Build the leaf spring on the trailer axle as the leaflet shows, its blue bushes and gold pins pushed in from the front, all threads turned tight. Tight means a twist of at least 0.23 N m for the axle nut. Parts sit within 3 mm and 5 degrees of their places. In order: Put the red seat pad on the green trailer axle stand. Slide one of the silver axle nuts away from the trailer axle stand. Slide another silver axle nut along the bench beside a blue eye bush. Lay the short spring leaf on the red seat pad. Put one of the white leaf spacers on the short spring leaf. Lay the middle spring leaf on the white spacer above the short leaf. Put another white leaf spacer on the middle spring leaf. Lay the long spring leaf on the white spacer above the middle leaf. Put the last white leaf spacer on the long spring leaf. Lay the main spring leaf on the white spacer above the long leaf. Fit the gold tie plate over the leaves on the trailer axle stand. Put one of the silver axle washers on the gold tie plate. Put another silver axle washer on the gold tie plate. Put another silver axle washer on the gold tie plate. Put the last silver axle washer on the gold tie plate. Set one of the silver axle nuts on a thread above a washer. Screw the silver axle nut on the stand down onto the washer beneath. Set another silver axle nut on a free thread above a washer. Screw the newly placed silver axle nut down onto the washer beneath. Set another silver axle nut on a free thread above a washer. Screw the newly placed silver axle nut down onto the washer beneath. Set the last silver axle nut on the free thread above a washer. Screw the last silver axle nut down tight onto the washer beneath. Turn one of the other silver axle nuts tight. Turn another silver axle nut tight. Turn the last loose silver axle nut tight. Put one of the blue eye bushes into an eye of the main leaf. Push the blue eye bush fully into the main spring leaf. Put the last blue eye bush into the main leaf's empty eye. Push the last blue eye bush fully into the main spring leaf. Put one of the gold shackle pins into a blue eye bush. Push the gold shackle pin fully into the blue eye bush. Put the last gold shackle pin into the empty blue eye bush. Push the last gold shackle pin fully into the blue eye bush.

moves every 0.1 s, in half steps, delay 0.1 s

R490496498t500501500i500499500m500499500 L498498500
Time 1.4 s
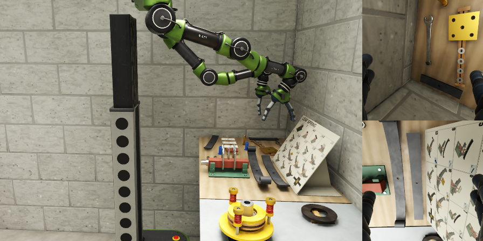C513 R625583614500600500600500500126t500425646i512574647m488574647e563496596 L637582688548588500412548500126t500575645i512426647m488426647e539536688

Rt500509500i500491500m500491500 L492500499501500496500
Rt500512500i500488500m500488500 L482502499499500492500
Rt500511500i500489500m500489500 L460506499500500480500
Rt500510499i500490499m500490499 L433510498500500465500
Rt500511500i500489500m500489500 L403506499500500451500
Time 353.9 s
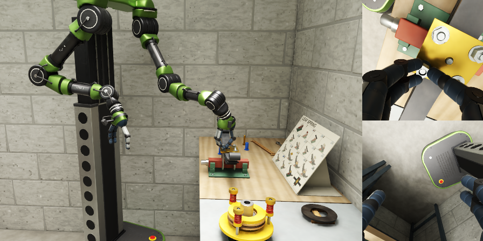C513 R429606576499600501428499569103t500439645i512559647m488559647e334529603 L553613589493600499598507520005t500515644i512491646m488493646e483543651

L501502504498576499500
L501502504498546499500
hold
hold
hold
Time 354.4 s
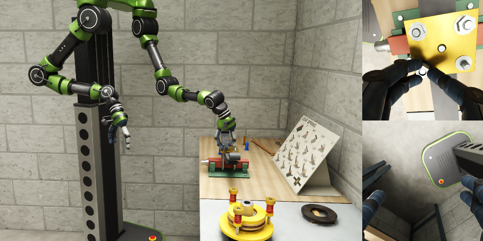C513 R429606576499600501428499569103t500439645i512559647m488559647e334529603 L553613589493600502595507470005t500515644i512491646m488493646e481547656

hold
Lt500494498i500506497m500506497
Lt500501500i500501500m500501500
Lt500502500i500499500m500499500
Lt500503500i500498500m500498500
Lt500503500i500497500m500497500
L501500504t500507500i500490500m500488500
Lt500506501i500488500m500485500
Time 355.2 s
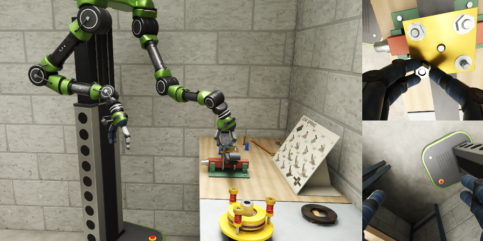C513 R429606576499600501428499569103t500439645i512559647m488559647e334529603 L553613589493600502595507469011t500518644i512488646m488490646e481547656

Lt500503501m500486500
Li500496500m500494500
Lm500499500
L487498499499500496500i500501500m500502500
L472498496497500488500
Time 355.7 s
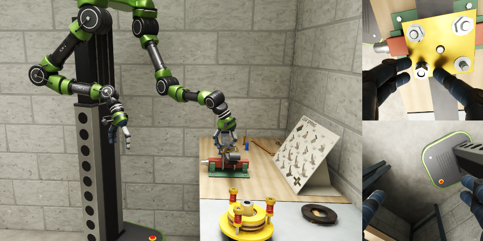C513 R429606576499600501428499569103t500439645i512559647m488559647e334529603 L553613590493600502595507469029t500523645i512477646m488476646e481547656

L459500493495500487500m500502500
L458500496
L461500499
L468500505500500498500
L476502512t500494498
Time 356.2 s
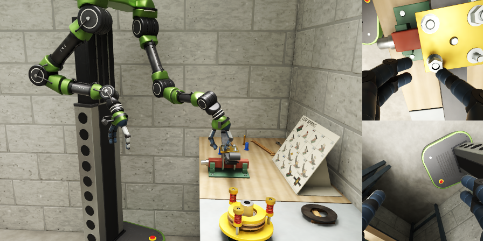C513 R429606576499600501428499569103t500439645i512559647m488559647e334529603 L547613588500600499595500469032t500527646i512478646m488479646e475551660

L484502520t500493498
L494500526
L505500530t500496499
L516500531t500498500
L523500529t500502501
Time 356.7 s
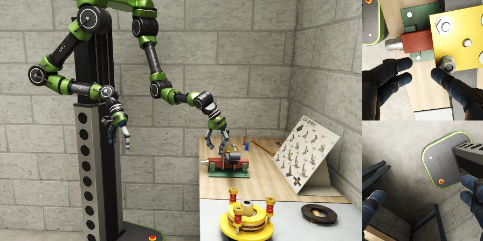C513 R428606576499600501428499569103t500439645i512559647m488559647e334529603 L544613590500600499595499469023t500518644i512478646m488479646e472553663

L528502522t500505502
L530502515t500508503
L530502505t500510503
L525502494t500511503
L517500486t500510503
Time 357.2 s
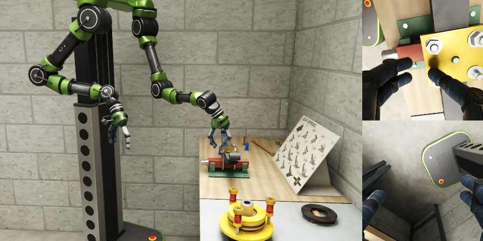C513 R429606576499600501428499569103t500439645i512559647m488559647e334529603 L549613595500600499595499469022t500517644i512478646m488479646e473553664

L508498482t500507501
L497498480t500501500
L489498480t500497499
L481498480t500496499
L477498483t500495499
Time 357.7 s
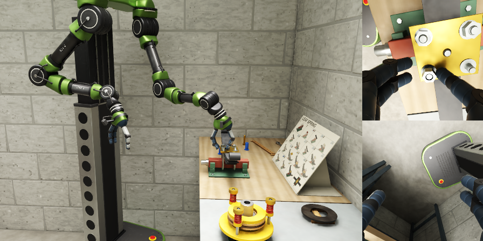C513 R429606576499600501428499569103t500439645i512559647m488559647e334529603 L551613591500600500595500469031t500527646i512478646m488479646e476551661

L472500488
L470500495t500493498
L472500503
L476500512t500492498
L485500522t500493498
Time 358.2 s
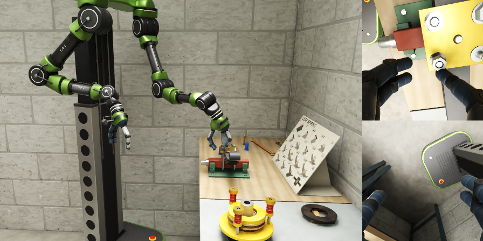C513 R429606576499600501428499569103t500439645i512559647m488559647e334529603 L546613588500600499595499469030t500525646i512478646m488479646e474551660

L494500528t500495499
L505500530
L515502529t500500501
L521502526t500503501
L526502523t500506502
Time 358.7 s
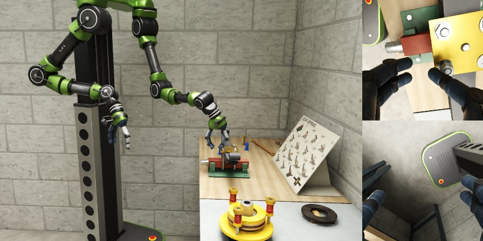C513 R428606576499600501428499569103t500439645i512559647m488559647e334529603 L545613592500600499595499469020t500515643i512478646m488479646e472553663

L528502516t500509503
L529502508t500511503
L524502496t500513503
L518502488t500513503
L510500481t500509502
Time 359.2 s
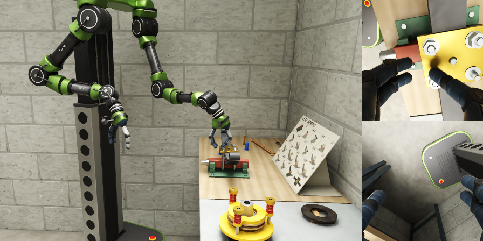C513 R429606576499600501428499569103t500439645i512559647m488559647e334529603 L550614595500600499595500469024t500520645i512478646m488479646e474552663

L499500478
L489498478t500498499
L481498480t500495499
L478498485t500495499
L473500490t500494499
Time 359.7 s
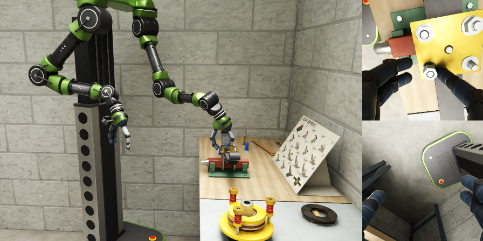C513 R429606576499600501428499569103t500439645i512559647m488559647e334529603 L550614590500600500595500469032t500528646i512478646m488479646e476551660

L472500496t500493499
L472500503
L476500512t500492498
L484500520t500492498
L494500528
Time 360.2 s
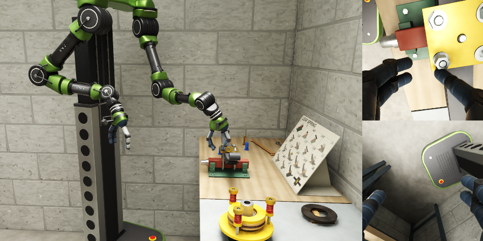C513 R429606576499600501428499569103t500439645i512559647m488559647e334529603 L545614588500600499595499469028t500524646i512478646m488479646e473552661

L505500530
L513500530
L521502528t500503501
L526502523t500506502
L531502517t500509503
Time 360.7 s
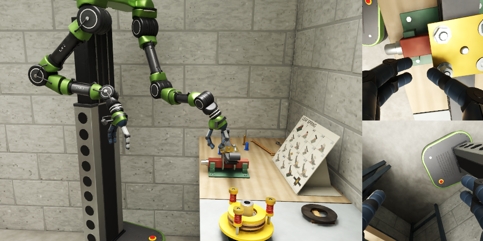C513 R428606576499600501428499569103t500439645i512559647m488559647e334529603 L545613593500600499595500469018t500514643i512478646m488479646e472553663

L529502508t500511503
L524502498t500513503
L518502488t500513503
L510500481t500509502
L499500478
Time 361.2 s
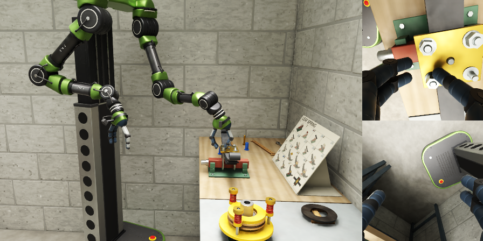C513 R429606576499600501428499569103t500439645i512559647m488559647e334529603 L551614594500600499595500469029t500524646i512478646m488479646e475552663

L489498478t500497499
L481498482t500495499
L475498483t500494499
L473500490t500494499
L472500494t500493499
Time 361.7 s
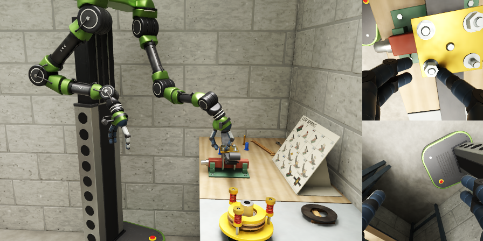C513 R429606576499600501428499569103t500439645i512559647m488559647e334529603 L549614589500600500595500469032t500527646i512478646m488479646e475551660

L472500505t500492498
L476500512t500492498
L485500522t500492498
L494500526
L505500530
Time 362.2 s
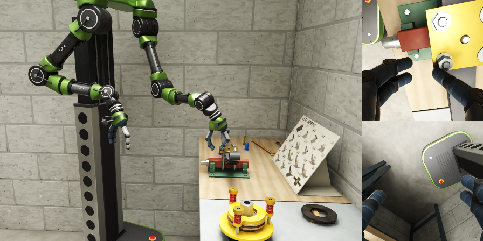C513 R429606576499600501428499569103t500439645i512559647m488559647e334528603 L544614589500600499595499469025t500520645i512478646m488479646e473552661

L513502530t500501500
L521502528t500503501
L526502523t500506502
L528502516t500509503
L529502508t500511504
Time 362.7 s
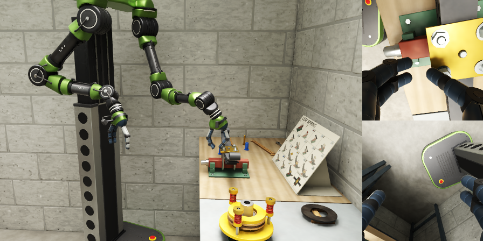C513 R428606576499600501428499569103t500439645i512559647m488559647e334529603 L546614594500600499595500469018t500513643i512478646m488479646e472553664

L524502498t500513504
L520502487t500514504
L510502481t500511502
L501500477
L498500482
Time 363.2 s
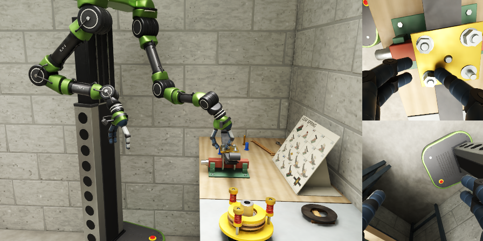C513 R429606576499600501428499569103t500439645i512559647m488559647e334529603 L551614593500600499595500469030t500526647i512478646m488479646e475551662

L505500486t500501500
L511500493t500499500
L510500498t500498500
Lt500498500
Lt500498500
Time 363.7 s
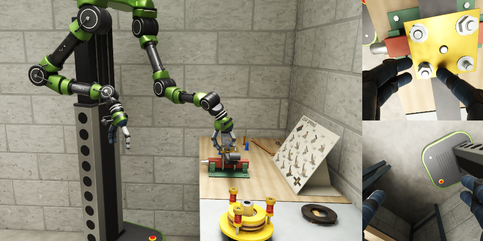C513 R429606576499600501428499569103t500439645i512559647m488559647e334529603 L552614590500600500595500469031t500527646i512478646m488479646e477550659

Lt500498499
Lt500497499
L499498502
L499488502t500498500
L499478502
L499468502
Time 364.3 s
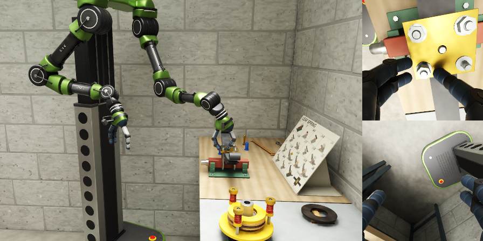C513 R429606576499600501428499569103t500439645i512559647m488559647e334529603 L552613590500600500595500469027t500523646i512478646m488479646e477550659

L498468500
L498476500
hold
hold
hold
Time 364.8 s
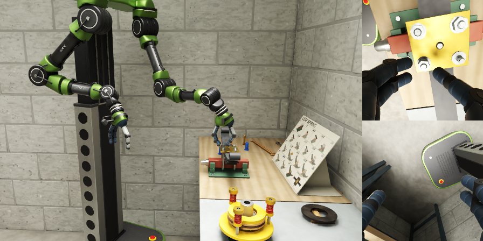C513 R429606576499600501428499569103t500439645i512559647m488559647e334529603 L552609590500600500595500469027t500522646i512478646m488479646e477550659

hold
L499510502
L500520502
L500528502
L500528502
L498520500500500500500
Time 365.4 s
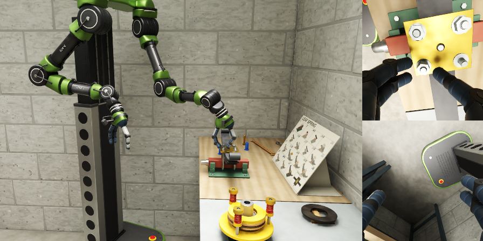C513 R429606576499600501428499569103t500439645i512559647m488559647e334529603 L552612590500600500595500469027t500522646i512478646m488479646e477550659

hold
hold
L499500502
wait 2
L485498499
L472498494
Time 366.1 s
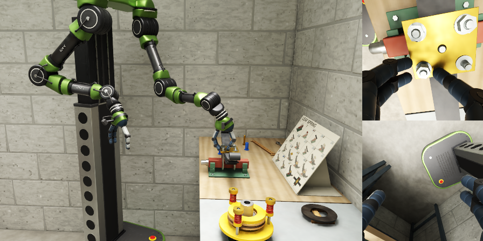C513 R429606576499600501428499569103t500439645i512559647m488559647e334529603 L552614590500600500595500469027t500522646i512478646m488479646e478549659

L461500493
L462500495
L467500500t500498499
L471500507
L478500513t500494498
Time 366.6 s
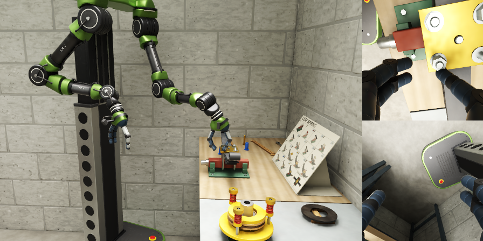C513 R429606576499600501428499569103t500439645i512559647m488559647e334529603 L546614588500600500595500469031t500526646i512478646m488479646e474551660

L488500519
L498500525t500495499
L506500527
L515500529
L521500528t500503501
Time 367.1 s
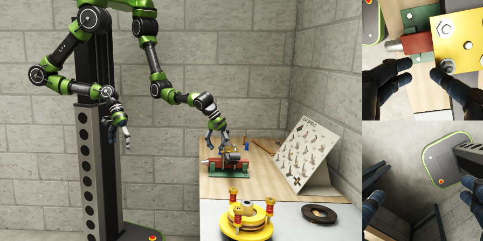C513 R428606576499600501428499569103t500439645i512559647m488559647e334529603 L544614591500600500595500469022t500517644i512478646m488479646e472553662

L526502523t500506502
L529502518t500508502
L529502508t500510503
L527502500t500512503
L518500498t500512503
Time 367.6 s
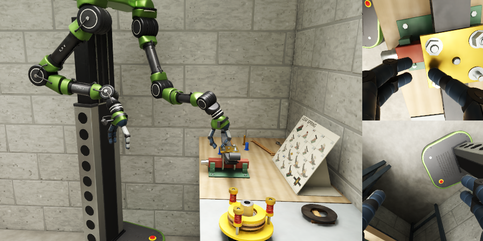C513 R429606576499600501428499569103t500439645i512559647m488559647e334529603 L549614595500600500595500469022t500517644i512478646m488479646e473553664

L509500502t500511503
hold
Lt500503501
hold
Lt500500501
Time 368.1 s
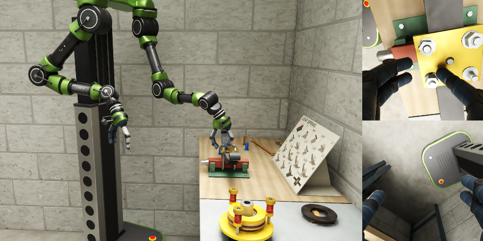C513 R429606576499600501428499569103t500439645i512559647m488559647e334529603 L550614595500600500595500469032t500528647i512478646m488479646e474552663

L501500504t500498500
Lt500497499
L499490502t500497499
L499472502t500497499
L499452502t500497499
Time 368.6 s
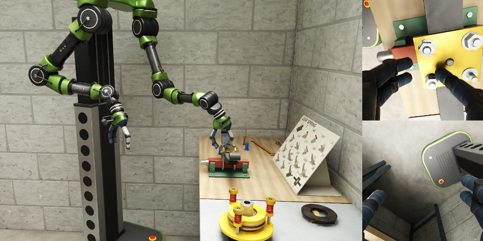C513 R429606576499600501428499569103t500439645i512559647m488559647e334529603 L550614595500600500595500469030t500525646i512478646m488479646e474552663

L499442502
L499450502
hold
hold
hold
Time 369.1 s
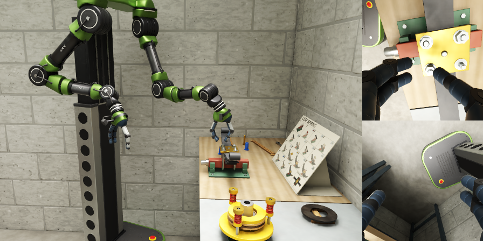C513 R429606576499600501428499569103t500439645i512559647m488559647e334529603 L550605595500600500595500469027t500523645i512478646m488479646e474552664

hold
L499498502
B505499498
B513496496
B524493492
B533490489
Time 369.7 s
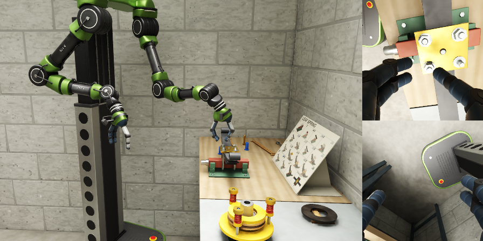C513 R429605575500600501428499570103t500439645i512559647m488559647e336529602 L551604594500600499595499469027t500523645i512478646m488479646e476552662

L508504492502500501500 B542488486
B549486484
B555484482
B559482481
L499500502 B561481480
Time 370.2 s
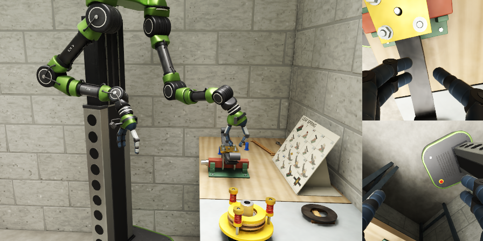C513 R444606559499600501432499573103t500439645i512559647m488559647e351529592 L566604571500600500593500464027t500523645i512478646m488479646e494552643

B562481479
B561482479
B559482480
B555483482
B550485484
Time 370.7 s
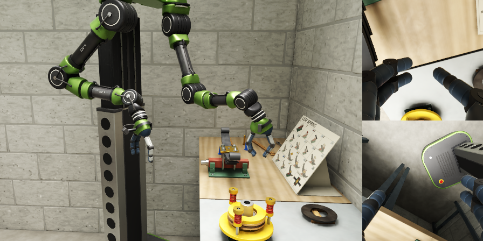C513 R462606535499600501437499578103t500439645i512559647m488559647e371529574 L585605538500600501590500457027t500523645i512478646m488479646e518552616

B543488486
B535490488
B526492491
B516495495
hold
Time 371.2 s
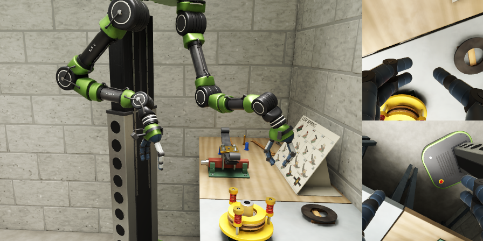C513 R473606518499600501441499581103t500439645i512559647m488559647e384528562 L596605515500600501588501453027t500523645i512478646m488479646e533552597

hold
hold
hold
hold
hold
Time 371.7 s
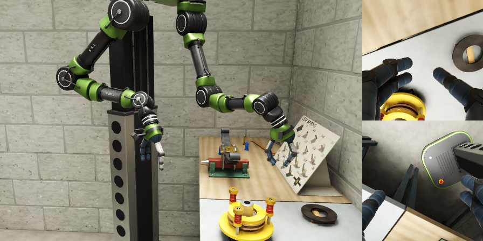C513 R473605518500600501441499581103t500439645i512559647m488559647e385528561 L596604515500600500588500453027t500523645i512478646m488479646e534552595

hold
hold
hold
hold
L495498519498498501500
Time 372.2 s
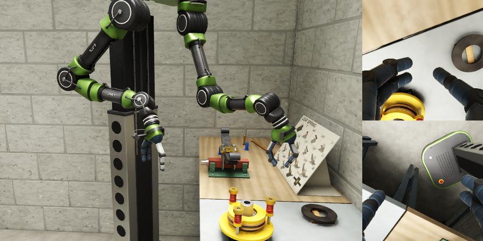C513 R474606517499600501441499581103t500439645i512559647m488559647e385529561 L597604514500600501588500453027t500523645i512478646m488479646e534552595

L491498539495494504500
L483496575491486510500
L475496607487480515500
L468494636484474518500
L463492651482472519500
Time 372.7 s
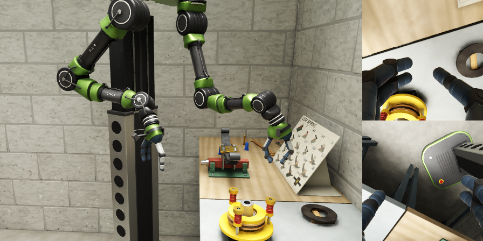C513 R474606517499600501441499581103t500439645i512559647m488559647e385529561 L595604524496600496591502458027t500523645i512478646m488479646e530556603

L460492659483470521500
L462492658483470521500
L463494651485470520500
L467494639486474517500
L471496609489480514500
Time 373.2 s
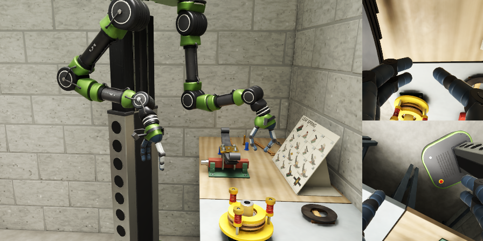C513 R474606518500600501441499581103t500439645i512559647m488559647e385529561 L587602556484597481597511478027t500523645i512478646m488479646e514561626

L479498577491486510500
L490500542496492506500
hold
L500500504
hold
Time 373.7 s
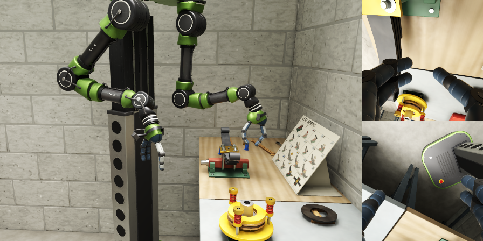C513 R473606518500600501441499581103t500439645i512559647m488559647e385529561 L582602571480594473598517487027t500523645i512478646m488479646e504560633

hold
L500498500
B500504502
B499514509
B498529518
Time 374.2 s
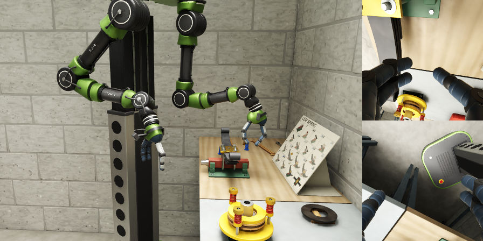C513 R474606518500600501441499581103t500439645i512559647m488559647e386529561 L583602572480594473598517487027t500523645i512478646m488479646e504560633

B497543526
B496553532
B496558536
B496557536
B496552532
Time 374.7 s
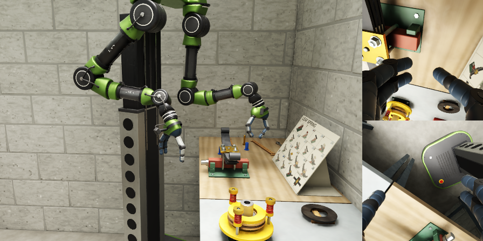C513 R494605541499600501433499574103t500439645i512559647m488559647e399529572 L596602607483594471598517498027t500523645i512478646m488479646e510560656

B496541526
B497528518
B499513509
B503508505
B509515509
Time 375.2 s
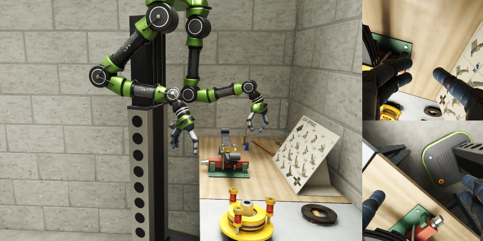C513 R504605558499600500428499569103t500439645i512559647m488559647e410529586 L602602630485594469598517504027t500523645i512478646m488479646e514560676

B515529516
B521543522
B525552526
B528558530
B528559531
